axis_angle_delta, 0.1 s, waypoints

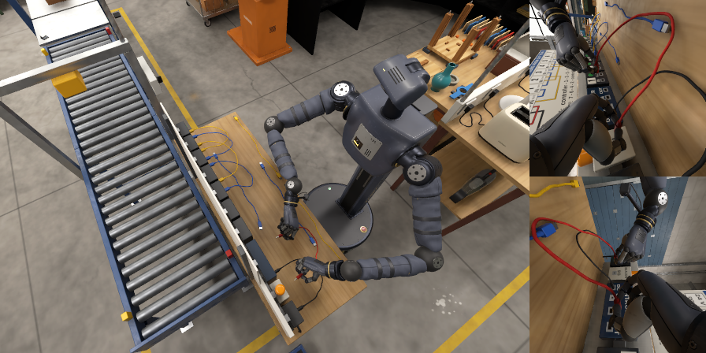R 590 92 115, 75 12 -65, 6 97 25, 2, tips 18 35 106, 19 58 108, 6 45 62, -10 43 56, -22 42 51. L 618 267 99, 75 7 -66, -8 100 1, 2, tips 17 -35 106, 19 -58 108, 7 -45 63, -10 -43 56, -22 -41 51. Base. Camera 807 352 1227, -24 -43 -87, -85 52 -2

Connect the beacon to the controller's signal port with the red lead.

right position: 1.6 0.0 -1.4; rotation: 0.40 -0.12 0.91 1.0; gripper: 0.0; thumb: 0.1 1.0 -0.5; index: 0.2 -0.9 -0.5; middle: 0.0 0.0 0.0; ring: 0.0 0.0 0.0; little: 0.0 0.0 0.0
left position: 1.6 -0.2 -1.3; rotation: -0.02 0.07 -1.00 1.2; gripper: 0.0; thumb: 0.1 -0.6 -0.3; index: 0.0 0.6 -0.3; middle: 0.0 0.0 0.0; ring: 0.0 0.0 0.0; little: 0.1 0.1 0.1
base: 0.0 0.0 0.0
